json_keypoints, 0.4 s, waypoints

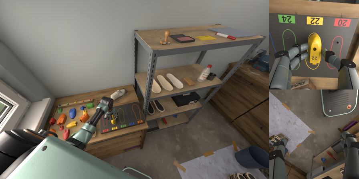R 182 -280 937, 1 -10 -100, 15 98 -10, 126, tips 0 -75 146, 12 74 147, -12 74 147. L 436 350 907, 0 0 -100, -59 81 0, 26, tips 0 23 145, 12 -20 146, -12 -20 147. Base. Camera 128 29 1680, 65 24 -72, 35 -94 0
{"right": {"points": [181.0, -268.1, 1056.5, 171.2, -351.9, 944.2, 192.9, -208.2, 930.0], "thumb": [0.0, -74.9, 145.6], "index": [11.5, 73.7, 146.7], "middle": [-11.5, 73.7, 146.7]}, "left": {"points": [435.9, 350.4, 1026.8, 422.2, 368.6, 906.8, 448.9, 331.7, 906.8], "thumb": [0.0, 22.6, 145.0], "index": [11.5, -19.8, 146.4], "middle": [-11.5, -20.3, 146.8]}, "base": [0.0, 0.0, 0.000]}

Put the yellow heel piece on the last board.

{"right": {"points": [180.8, -268.2, 1056.5, 171.1, -352.0, 944.1, 192.9, -208.2, 930.0], "index": [11.5, 73.6, 146.8], "middle": [-11.5, 73.6, 146.8]}, "left": {"points": [434.2, 348.9, 1025.6, 426.0, 361.7, 905.6, 443.7, 336.3, 905.7], "thumb": [0.0, 4.4, 137.9], "index": [11.5, -5.8, 141.9], "middle": [-11.5, -4.5, 141.6]}, "base": [-0.1, 0.1, 0.000]}
